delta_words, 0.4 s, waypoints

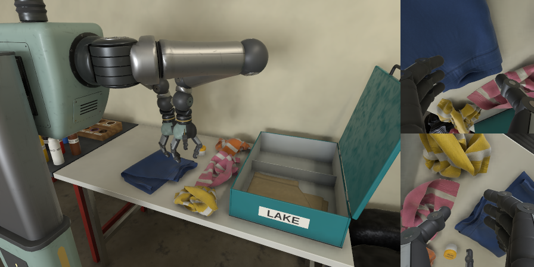R -61 486 874, 3 100 0, -99 3 -14, 49, tips 0 -34 145, 23 33 147, 0 32 147, -23 33 147. L -126 543 1033, 14 99 -8, 91 -9 41, 77, tips 0 53 145, 23 -42 147, 0 -42 146, -23 -42 146. Base. Camera 648, 0 41 91, 100 1 0

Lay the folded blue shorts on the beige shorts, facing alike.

R left 68 down 11 away 22 cw 10 tipright 1 open 1t500500500i500500500m500500500r500500500 L left 35 up 3 away 40 tipaway 2 cw 16 close 23t500485500i500508500m500509500r500508500
